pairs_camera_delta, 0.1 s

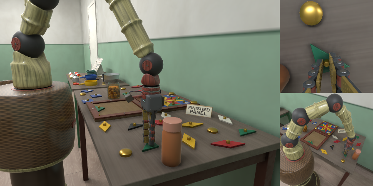R 39 172 747, 0 97 23, -29 -22 93, 12. Base. Camera 371, 0 -97 -23

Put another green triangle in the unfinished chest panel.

position x=+0 y=-7 z=-2 rotation rx=-0.1 ry=+0.0 rz=-0.1 grip=-12
